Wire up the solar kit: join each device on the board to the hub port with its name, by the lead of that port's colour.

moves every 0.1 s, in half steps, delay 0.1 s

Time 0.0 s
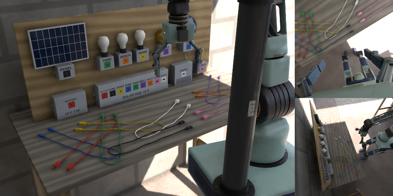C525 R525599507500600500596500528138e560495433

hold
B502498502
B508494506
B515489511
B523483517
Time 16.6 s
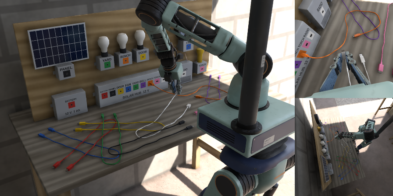C525 R533652596522586546590500456015e505538494

R496446511498484500500
R497456525498470500500
R494470542498458500500
R490480559498450500500e594422591
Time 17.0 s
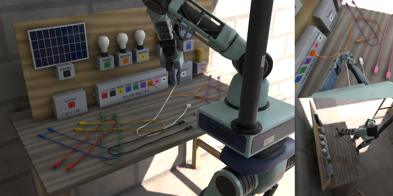C525 R532642600514586549596500472015e517524500

R484484571498444500500e609434604
R484484573498442502500e615448603
R488484570500444502500
R486482570500444502500
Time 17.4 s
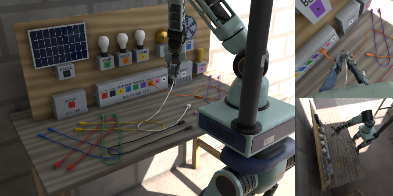C525 R530639615495587549599499512015e539513522

R484484571498442502500
R486486562498450502500
R491492545500462500500
R493496524500478500500
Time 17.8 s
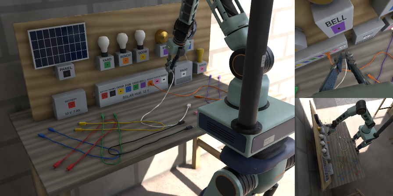C525 R527635629477587543587500548015e552515536

hold
R500500502
hold
hold
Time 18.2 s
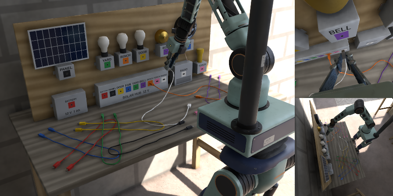C525 R526635631474587541584500554015e553515537

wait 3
R500520500
R500542500
R498558502500498500500
R500560500
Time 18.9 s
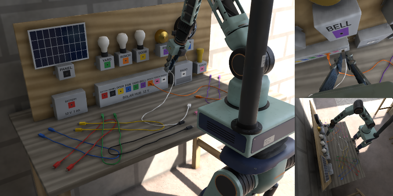C525 R526640631474587541584500554015e553517539

R500554500e515526536
R500544500e514522530
R498528502e510516520
R497514505e502510510
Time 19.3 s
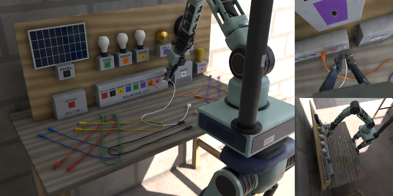C525 R526652631474588541584500554015e557523548

R495504507e493508504
R492500512e488506502
R493500514e484508501
R491500514
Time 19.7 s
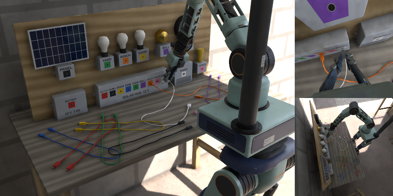C525 R525653633474587541584500554015e554525549

R489500517
R489500517
R488500519
R484500524
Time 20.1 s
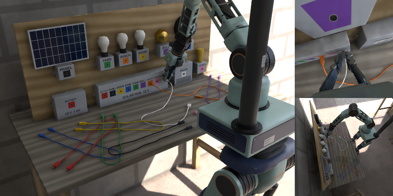C525 R524653635474588540584500555015e551527549

hold
hold
R495500507
R500500500504500501517
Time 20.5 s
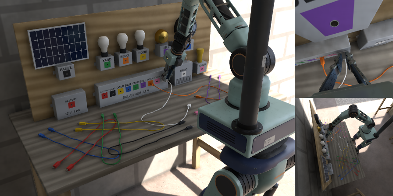C525 R523653636474588540584500554015e550527549

R500500498
hold
hold
hold
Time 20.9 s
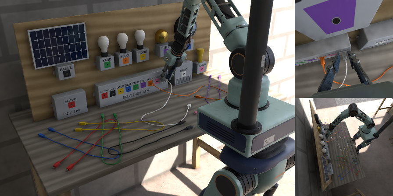C525 R523653636474587541584500555032e552527549

hold
hold
R511480485
R522460469500502500500
R532452448500510500500
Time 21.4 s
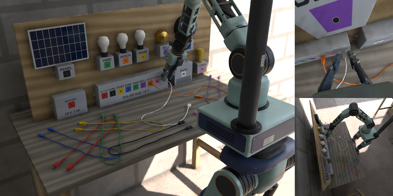C525 R525651634474587541584499554032e553525548

R537462433500518500500
R537482429500526500500
R537500429498534500500
R535510432498536500500e570476492
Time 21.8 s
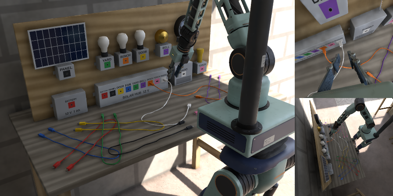C525 R534644618482587546593500537032e562512537

R533510434500534500500e573484499
R538506435500532500500e534484487
R531508430500532500500e504486481
R533512430500536500500e499490484
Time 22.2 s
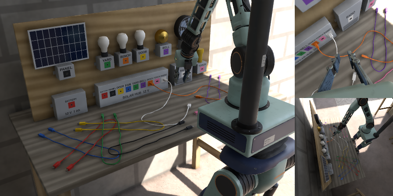C525 R541645603494587550599500512032e572508535

R537516431500538500500
R535524432498536500500
R533532432498534498500
R529532443500530498500
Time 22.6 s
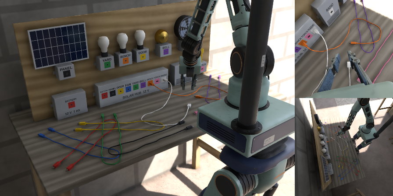C525 R549650589507587549599500485032e570508534

R522528457500522500500
R512516477500512500500
hold
R500502498
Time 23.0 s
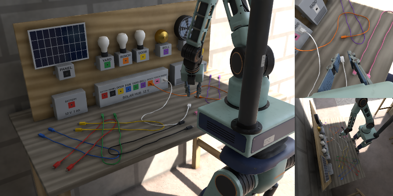C525 R552654583513586549597500474032e568510536

hold
hold
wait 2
R485522497500504500500
R471546496500506500500
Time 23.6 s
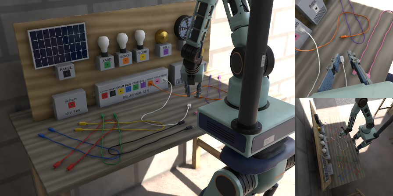C525 R551656582513586548596500473032e567511538

R471554496e472552555
R485546497502502500500e483546546
R495530497
R496518499
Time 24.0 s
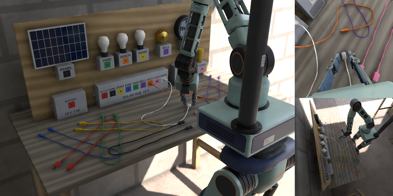C525 R547666581515586549596500471032e562521548

hold
hold
hold
R502500500500500500468
hold
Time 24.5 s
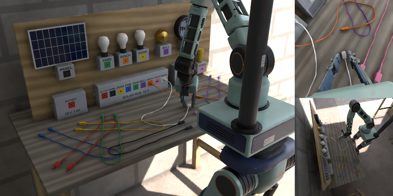C525 R547667581515586549596500471032e562522549

R500500500
hold
hold
hold
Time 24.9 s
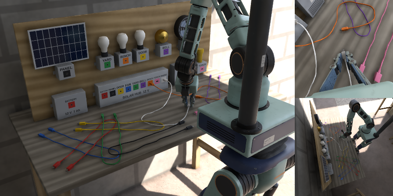C525 R547667581515586549596500471015e562522549

hold
hold
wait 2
R500474502498498500500
R501446506498494500500
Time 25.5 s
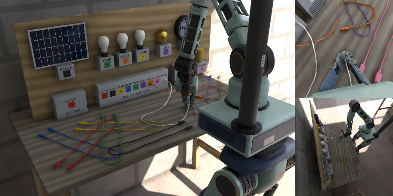C525 R547666581515586549596500471015e562520547

R502422510498492500500
R503408516498488500500
R504404532498484500500
R508416547498480500500
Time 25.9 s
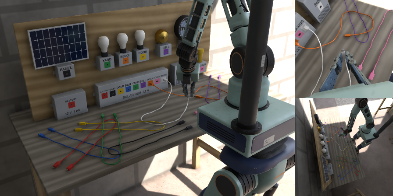C525 R547648584510587548598500479015e569505528

R509440572496472499500e540478465
R510464590494468499500e540498506
R513482602494466501500e544514534
R515492603496464501500e558526554
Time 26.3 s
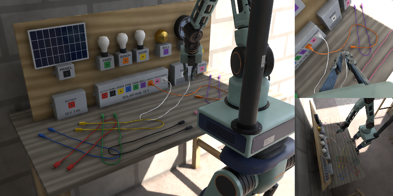C525 R549636601500589546600500499015e578503527

R515496603498464498500e579538566
R515496603498464498500
R515498601496464499500
R515496601496464499500
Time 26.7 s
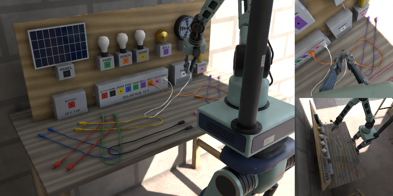C525 R551636621491590542598500522015e593511539

R515496603498464498500
R512496598498466498500e572600561
R510498580500472498500e553592550
R510498559500480498500e533572534
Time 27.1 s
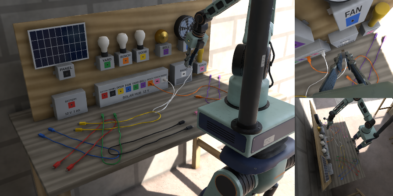C525 R554635645481592533588501548015e614536556

R506498529502490500500e518540517
Re511518506
R500500500
hold
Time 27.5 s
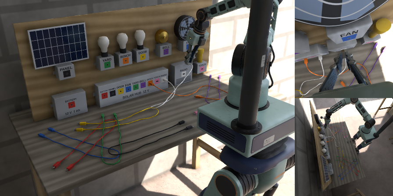C525 R556635650479592532584500554015e617542559

hold
hold
hold
R500520500
R500542500
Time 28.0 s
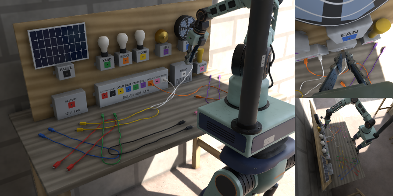C525 R556635650479592533584500554015e617542559

R500558500
R502560500
R502556498
R500544500
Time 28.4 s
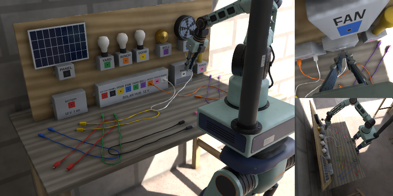C525 R556648650479592532584500554015e617548562

R498528502
R497514505
R497504507
R494502509
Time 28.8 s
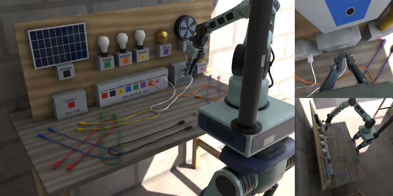C525 R555653651479592533584500554015e616551564

R490500512
R489500517
R491500516
R488498521
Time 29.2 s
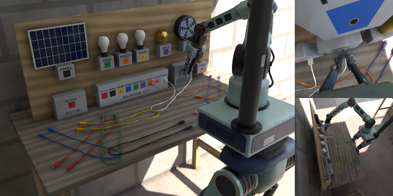C525 R554654653480593531584500554015e614553565

R483498528
R481500535
R482502532507498503500
hold
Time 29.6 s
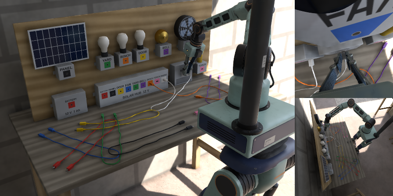C525 R553653655481593530584500554015e612555567

hold
hold
R487504517
R484504522
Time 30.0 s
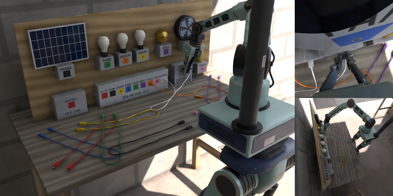C525 R553653655480593531584500554015e612555567

R481504526
R481504528
hold
hold
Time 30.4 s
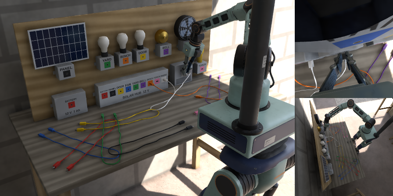C525 R553653655481594530584500554015e611555567

R492504510
R501504494
R502504491500498510500e537518492
R503502495491498514500e556570497
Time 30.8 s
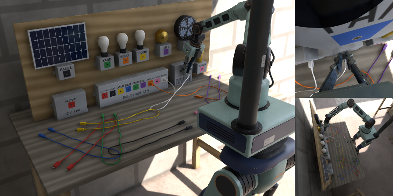C525 R553653655480592532584500554015e613553566

R504500509492500512500e541572502
R499500515e513546505
R490498512e497524507
R489498517e493520507
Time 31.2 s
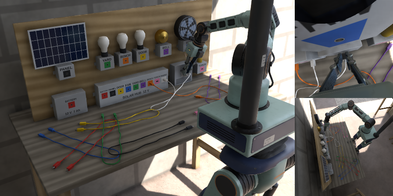C525 R553654655473592527584509554015e620567567

R489498517e495514505
Re498508502
hold
hold
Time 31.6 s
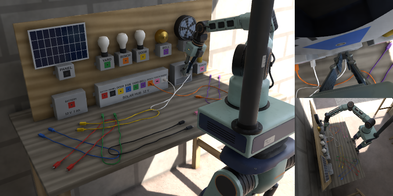C525 R553653655474593526584509554015e620569567

R486498521e495514505
R483498526e493526507
R483498528
hold
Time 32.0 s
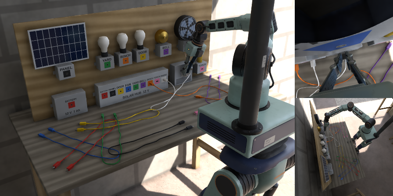C525 R553653656475594525584509554015e620571568

R483498528509500504500
hold
hold
R492498510513500495500
R499500494518500488500
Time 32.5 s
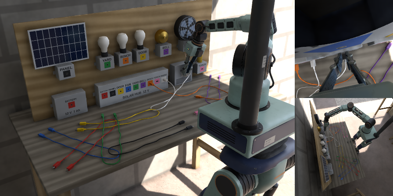C525 R553653656475593525584508554015e620570567

R500498490517498484500
R498498492511498485500
R494500501506500491500
R492502510
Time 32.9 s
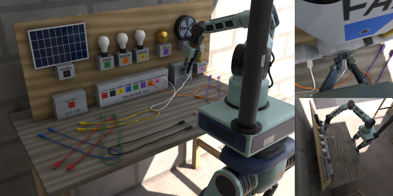C525 R553653654485592536584493554015e619563567

R493500514
R489500517
hold
hold
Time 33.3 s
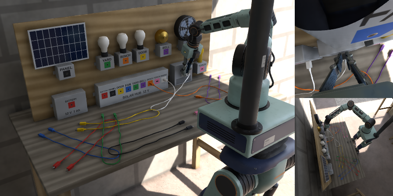C525 R552653655486593535584492554015e617564567

R486500521
R483500526
R483500528
hold
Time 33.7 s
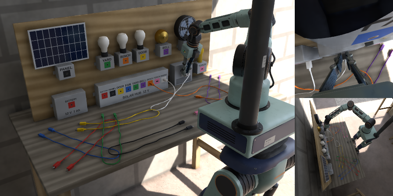C525 R552653655487593534584492554015e616564568

hold
R491500514
R500500502
R508500488
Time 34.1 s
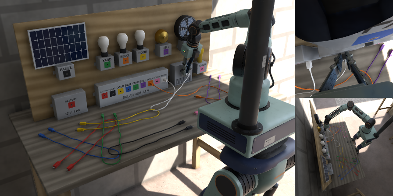C525 R552653655486593535584492554015e618563567

R514496477
R517484472
R514466481496500503500
R506444491493498507500
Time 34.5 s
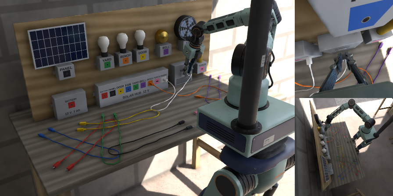C525 R555651651485592537584492554015e623559563

R502428498493500507500e516486487
R502434500495500507500
R500452500497500505500
R500476502
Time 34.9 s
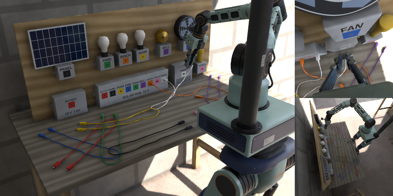C525 R556638650480592533584498554015e626557561

R500492502
hold
hold
hold
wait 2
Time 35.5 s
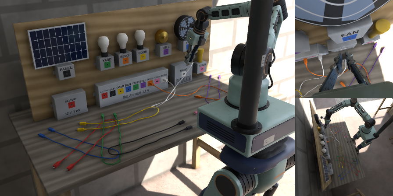C525 R556635650479592533584499554015e626556561

R500520500
R500542498
R500560498
R502562500500500502500
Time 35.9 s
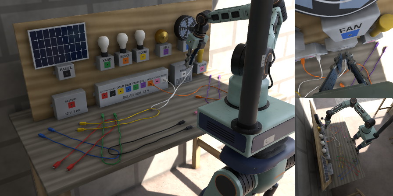C525 R556643650480592532584499554015e626559562

R500556500
R500546500
R498528500
R497514505
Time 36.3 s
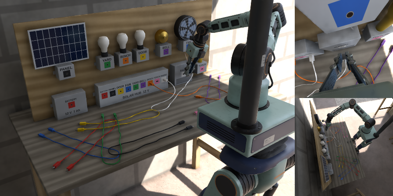C525 R556653650479592533584500554015e626564563

R496504509
R494502511
R493500514
R489498515
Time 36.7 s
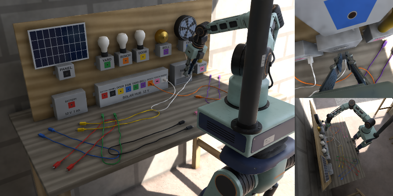C525 R554654652479592532584500554015e624565565

R489498517
R489500517
R489500517
R489500517
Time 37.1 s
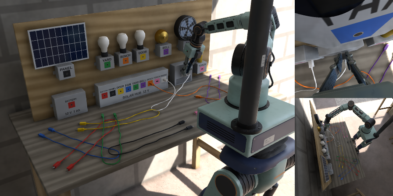C525 R552654655479593531584500554015e620567567

R489498518
hold
hold
R486500523
